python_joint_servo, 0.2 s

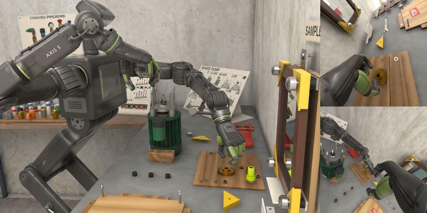R joints 118 84 -82 115 118 -74 6, 374 -283 344, 1 25 -97, 81 56 15, 43, tips 15 18 124, 24 75 125, 6 76 126, -10 40 66, -22 40 60. L joints 86 -2 -103 51 94 -40 1, 597 -120 45, 0 0 -100, -61 79 0, 22, tips 16 -21 106, 17 -73 107, 6 -44 74, -10 -40 66, -22 -39 60. Torso joints 326. Base. Camera 724 -1034 487, -36 90 -25, 93 36 -5
right.servo_j([2.063, 1.474, -1.432, 2.014, 2.057, -1.296, 0.112])
right.gripper.move(0.043)
right.move_thumb(0.015, 0.018, 0.124)
right.move_index(0.024, 0.075, 0.125)
right.move_middle(0.006, 0.076, 0.126)
right.move_ring(-0.010, 0.040, 0.066)
right.move_little(-0.022, 0.040, 0.060)
left.servo_j([1.497, -0.031, -1.804, 0.895, 1.644, -0.699, 0.023])
left.gripper.move(0.022)
left.move_thumb(0.016, -0.021, 0.106)
left.move_index(0.017, -0.073, 0.107)
left.move_middle(0.006, -0.044, 0.074)
left.move_ring(-0.010, -0.040, 0.066)
left.move_little(-0.022, -0.039, 0.060)
torso.move(0.326)
base.move(0.000, 0.000, 0.000)

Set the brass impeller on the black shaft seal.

right.servo_j([2.064, 1.473, -1.431, 2.012, 2.058, -1.297, 0.113])
right.gripper.move(0.042)
left.servo_j([1.437, -0.039, -1.747, 0.861, 1.578, -0.709, 0.004])
left.gripper.move(0.023)
left.move_index(0.016, -0.073, 0.107)
left.move_middle(0.006, -0.043, 0.074)
left.move_little(-0.021, -0.039, 0.059)
